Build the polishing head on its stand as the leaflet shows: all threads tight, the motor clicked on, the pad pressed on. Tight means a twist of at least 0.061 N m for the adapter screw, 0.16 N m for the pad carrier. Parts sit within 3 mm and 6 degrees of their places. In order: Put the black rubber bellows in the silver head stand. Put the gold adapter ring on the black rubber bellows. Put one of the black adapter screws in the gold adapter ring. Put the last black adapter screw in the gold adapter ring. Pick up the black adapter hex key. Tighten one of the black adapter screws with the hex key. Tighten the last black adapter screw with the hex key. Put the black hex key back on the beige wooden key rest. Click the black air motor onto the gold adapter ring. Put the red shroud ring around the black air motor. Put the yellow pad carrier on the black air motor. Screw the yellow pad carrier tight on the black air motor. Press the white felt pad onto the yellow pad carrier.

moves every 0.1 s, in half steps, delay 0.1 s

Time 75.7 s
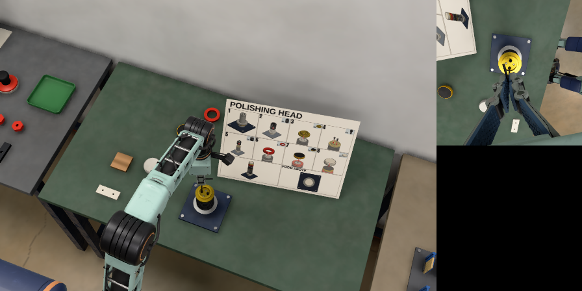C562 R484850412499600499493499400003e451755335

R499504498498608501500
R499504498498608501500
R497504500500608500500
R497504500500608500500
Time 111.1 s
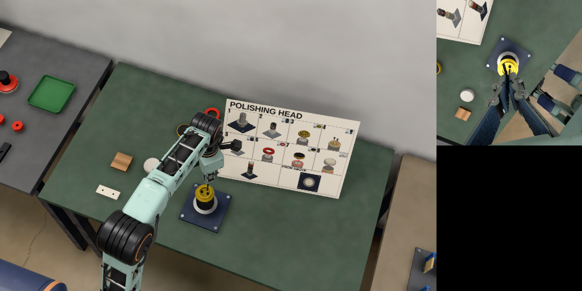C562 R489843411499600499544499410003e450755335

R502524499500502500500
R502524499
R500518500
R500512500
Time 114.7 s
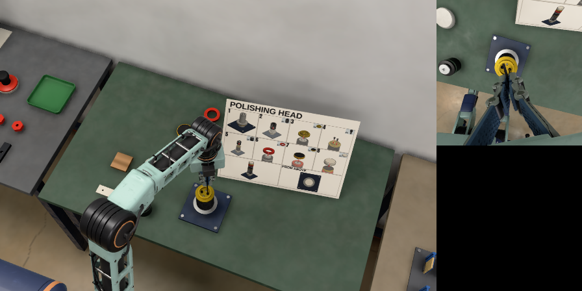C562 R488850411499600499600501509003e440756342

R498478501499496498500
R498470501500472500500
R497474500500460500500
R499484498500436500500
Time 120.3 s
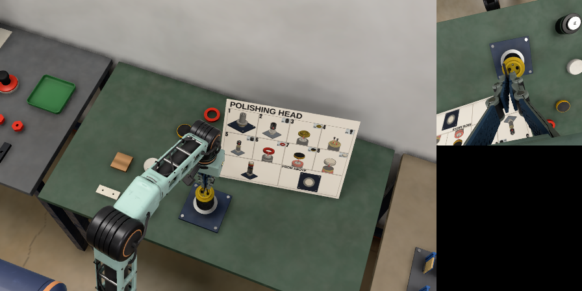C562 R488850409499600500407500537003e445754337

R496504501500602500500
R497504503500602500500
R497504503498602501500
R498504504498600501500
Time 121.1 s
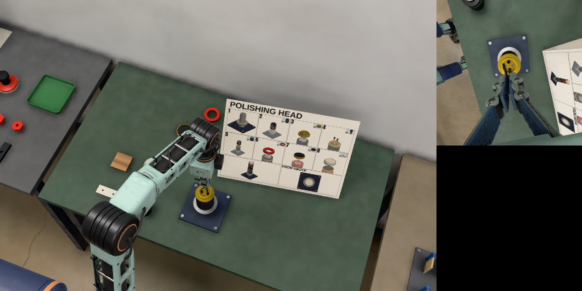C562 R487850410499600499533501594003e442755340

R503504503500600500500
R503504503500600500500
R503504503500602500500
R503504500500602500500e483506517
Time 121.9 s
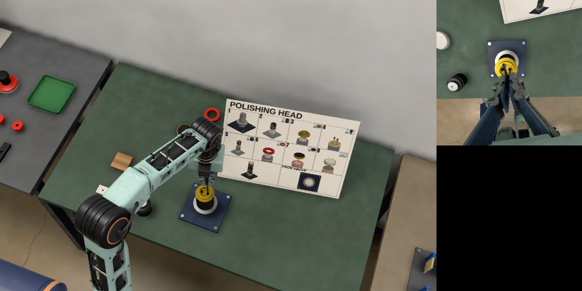C562 R488849411499600499599501488003e437757344

R499474498501462502500
R499486498501440502500
R498496501500416500500
R497498500500408500500
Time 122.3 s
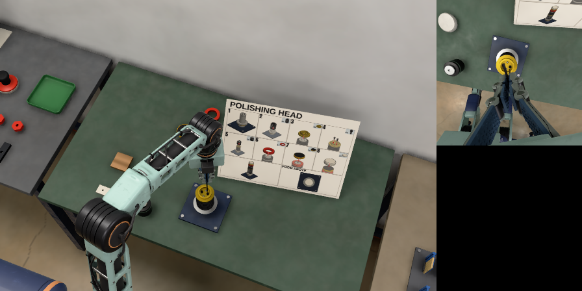C562 R488844411499600499598501521003e438756341

R496500498500404500500
R497500497500406500500
R497500497501406502500
R499500496501404502500
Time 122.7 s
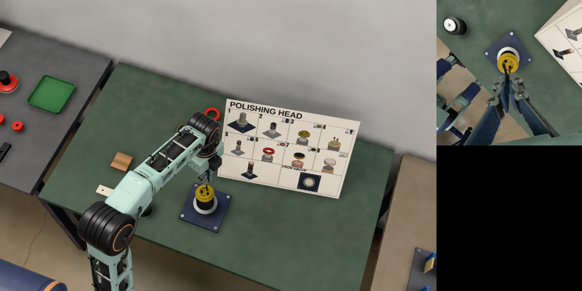C562 R487844411499600499561501579003e440755340

R499500496500404500500
R499498498500406500500
R500500497498406501500
R502500496500404500500
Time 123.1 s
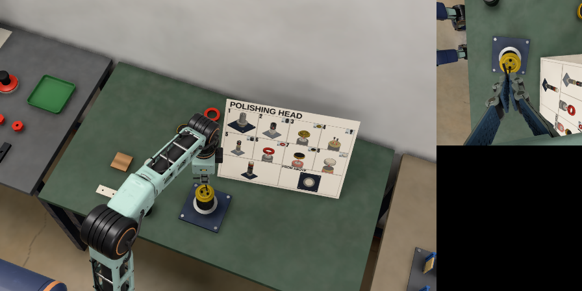C562 R487844410499600500492500600003e442754338

R502500496500406500500
R502498496500406500500
R503500497500406500500
R503500497500404500500
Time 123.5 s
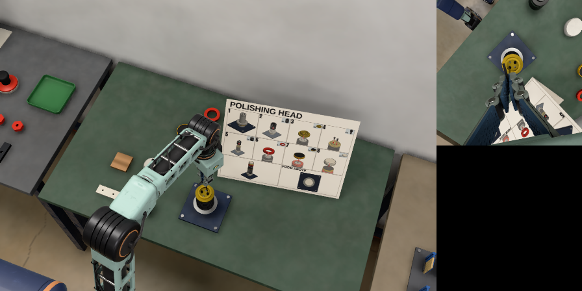C562 R487844409499600499435500576003e443754336

R504500499500406500500
R503500500500406500500
R503500500498406501500
R503500500498404501500
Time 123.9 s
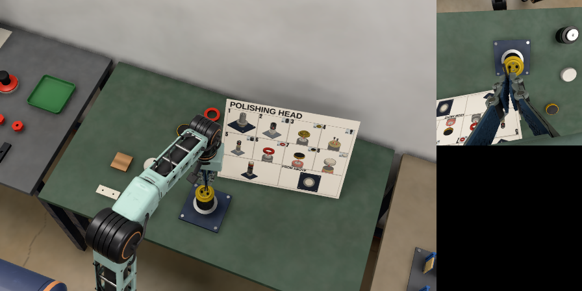C562 R488844409500600499400500504003e445754335

R504500502501406502500
R504498502501408502500
R504498502500406500500
R503500503500406500500
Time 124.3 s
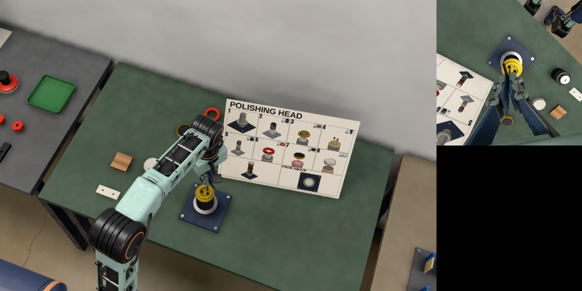C562 R489844409499600499423499436003e446754336

R501500504500406500500
R500500503501406502500
R500500503501404502500
R501500504502406499500
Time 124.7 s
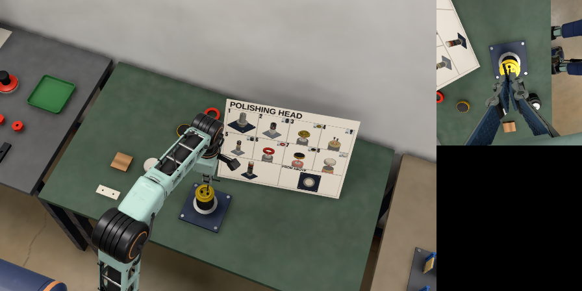C562 R489844410499600499485499401003e448754336

R501500504502412499500
R498500501500448500500
R500500500500482500500
R500500500500496500500
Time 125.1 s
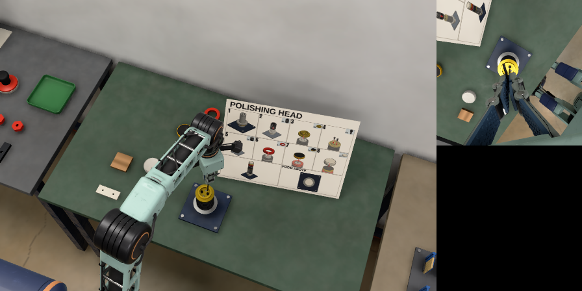C562 R489844410499600500540500408003e449754335

hold
hold
R500512500500502500500
R500524500
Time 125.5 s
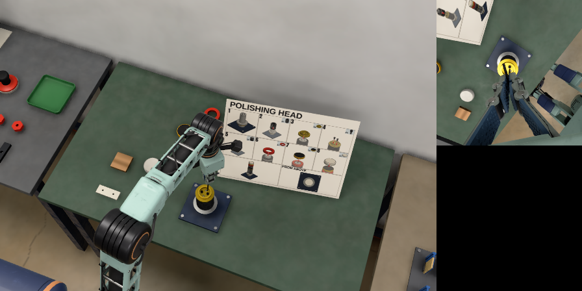C562 R489844410499600499544500410003e449754335

R500524500500502500500
R500518500
R500512500
R500510500
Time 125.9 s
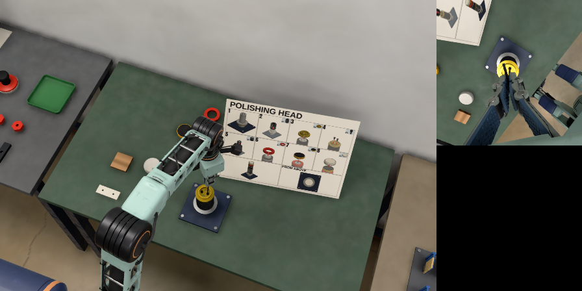C562 R489848410499600499543500410003e449755336

R500508500
R500506500500506500500
R500504497500540500500
R502504496500574500500
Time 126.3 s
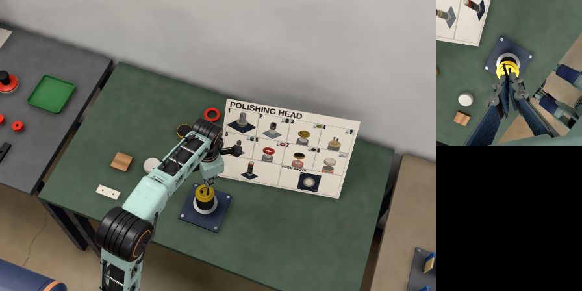C562 R489850410499600500541500409003e449755337

R500504497498588501500
R499504496498594501500
R499504496500596500500
R496504495500594500500
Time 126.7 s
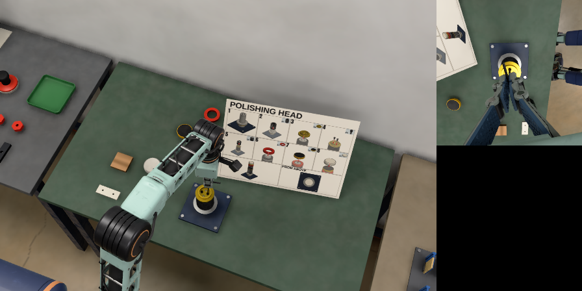C562 R489850410499600500480499402003e448755337

R497504497498594501500
R497504497498594501500
R496504498498596501500
R496504498497594500500
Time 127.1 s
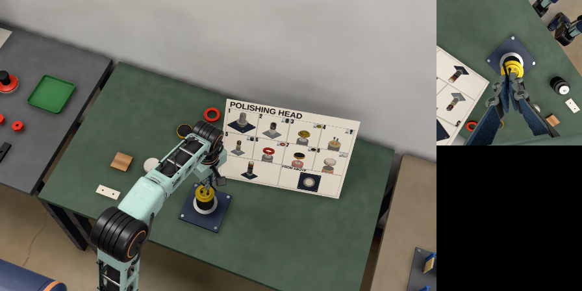C562 R489850409499600500421499439003e447754336

R496504498498592501500
R496504498500594500500e487500506
R494504499500594500500
R494504502497594500500
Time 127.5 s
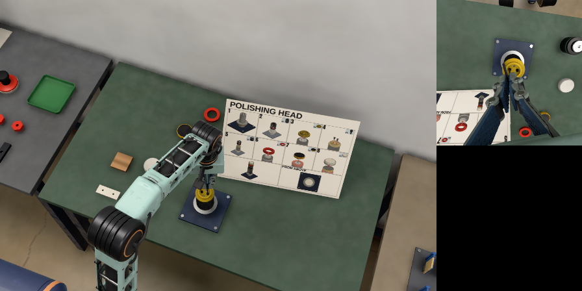C562 R488850409499600500400499505003e445754337

R496504501498594501500
R496504501498594501500
R496504501500594500500
R497504503500596500500
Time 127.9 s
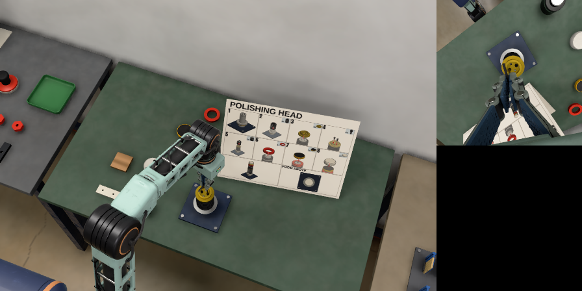C562 R487850409500600500427500569003e443755338

R497504503500594500500
R498504504498592501500
R498504504498594501500
R500504503500594500500
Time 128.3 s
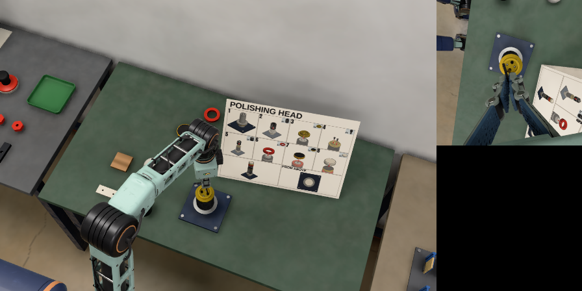C562 R487850410500600499491501600003e441755340

R500504503500596500500
R501504502500594500500
R503504503500592500500
R503504503500594500500
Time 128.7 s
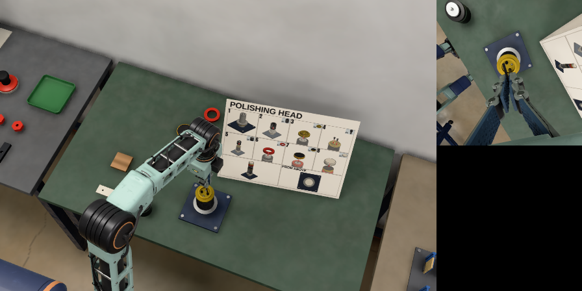C562 R487850410499600499550501587003e440755341

R503504503498596501500
R503504500500594500500
R503504500499594498500e481506515
R503502500499586498500
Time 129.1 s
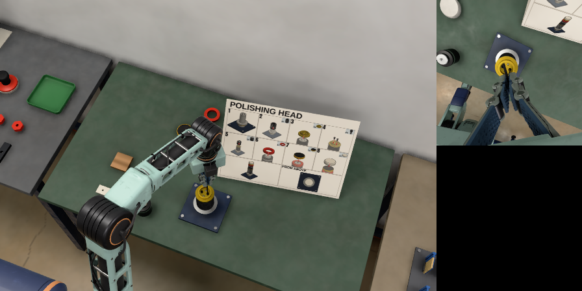C562 R488850411499600500597501525003e438756343

R500492500
R499478498498498501500
R499470498500472500500
R500474500500460500500
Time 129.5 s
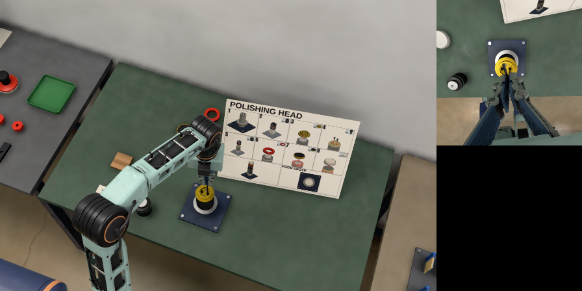C562 R488848411499600499600501492003e436757345

R497484500500438500500
R496496501500418503500
R496500498500406503500
R497500497500406500500
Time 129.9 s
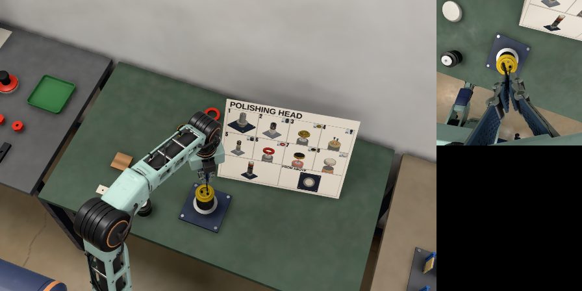C562 R488844411499600499596501529003e438756342

R497498497503406500500
R497500497501406502500
R499500498500408500500
R499500498500404500500
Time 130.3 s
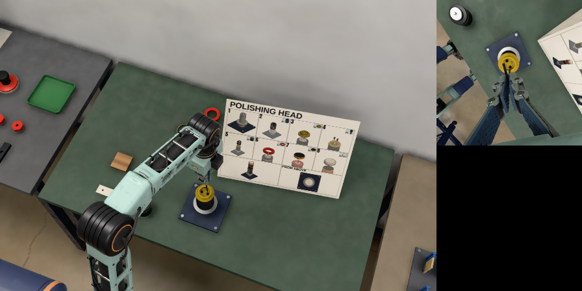C562 R487844410499600499546501589003e440755340

R499498496500404500500
R501500494500406500500
R502500496500406500500
R502500496500404500500
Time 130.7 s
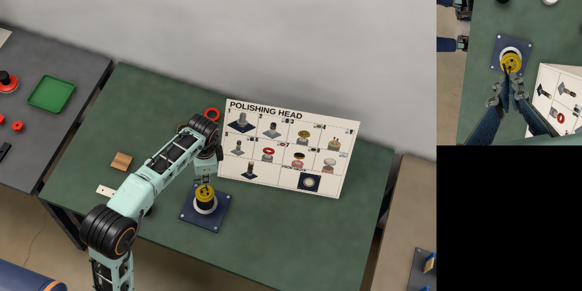C562 R487844410499600499475500597003e441754337

R502500496498406501500
R502500499500406503500
R504500499501404502500
R504500499500404500500
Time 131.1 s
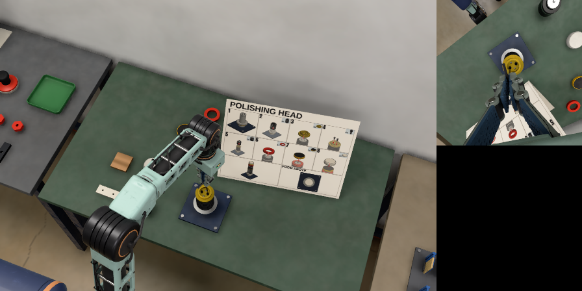C562 R487844409499600499417500556003e443754337

R502498499500406500500
R503500500500406500500
R506500501500406500500
R504500502500406500500
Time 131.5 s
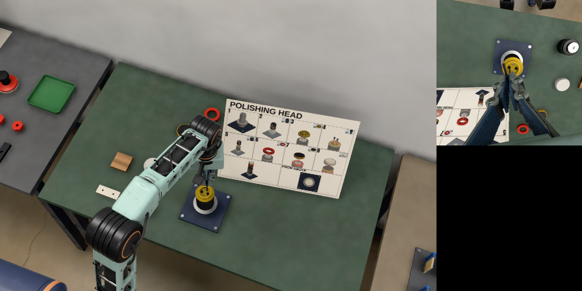C562 R488844409499600499401499486003e444754336

R503500503501406502500
R504498502501406502500
R503500503500406500500
R501500504500406500500
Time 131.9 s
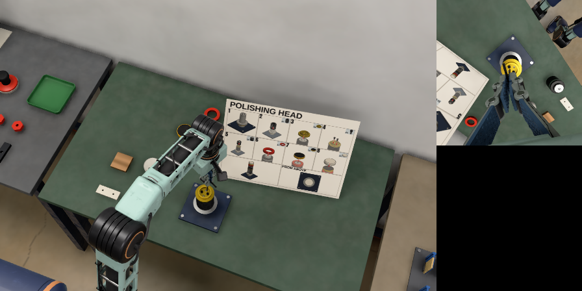C562 R489844409499600499436499423003e446754336

R503500503500404500500
R501500502501404502500
R500500503501406502500
R498500504502414499500
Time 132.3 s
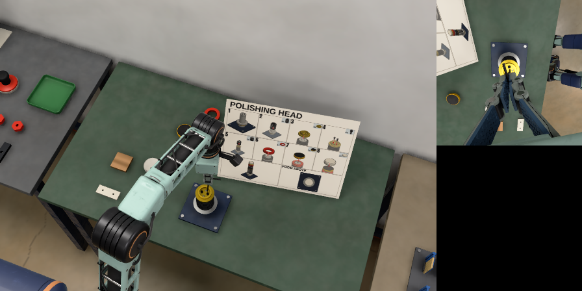C562 R489844410499600499503499400003e448754336

R500500503502446499500
R500498500500480500500
hold
hold
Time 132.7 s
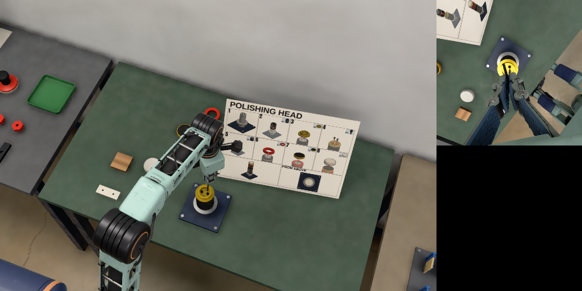C562 R489844410499600499544500410003e448754336

R500514500500502500500
R501524502500504500500
R500524500500504500500
R500518500
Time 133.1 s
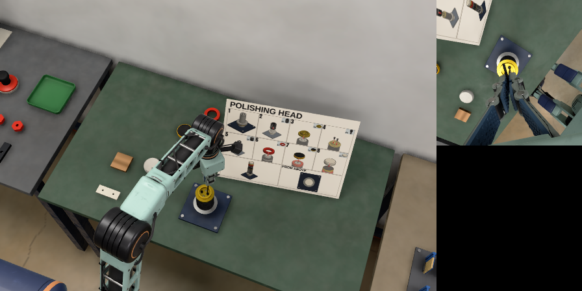C562 R489846410499600499543500410003e449755336

R500512500
R500510500
R500508500
R500506500500506500500
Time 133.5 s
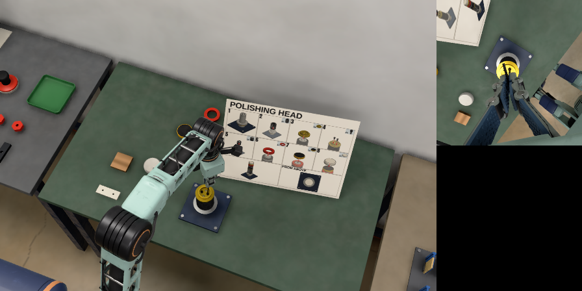C562 R489850410499600499542500409003e449755337

R500504497500536500500
R500502497500570500500e489500506
R499502496498586501500
R499502496497588500500
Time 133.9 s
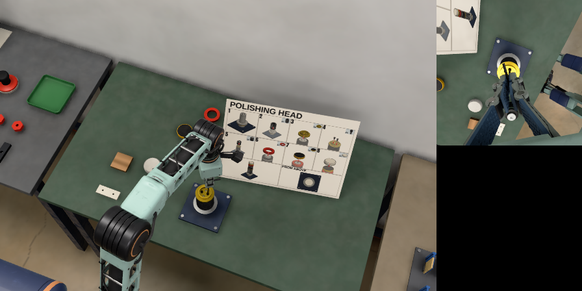C562 R489850410499600500516500401003e448755337

R499502496500586500500
R499502496500586500500
R497502497498588501500
R497502497497588500500
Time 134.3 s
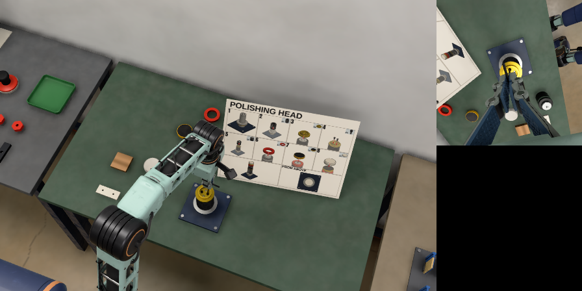C562 R489850409499600500452500412003e446755337

R496502495499586498500
R496502495500586500500
R496502498498586501500
R497502500498588501500
